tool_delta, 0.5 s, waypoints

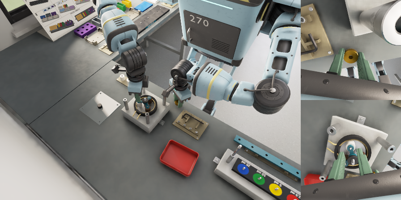R -71 656 513, 0 100 0, 13 0 99, 26. L 107 757 549, 0 100 0, -42 0 91, 28. Base. Camera 781, -3 80 60, 100 3 0

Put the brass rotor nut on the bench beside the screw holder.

R500500530500500501500 L500500510500500500472 B500500500
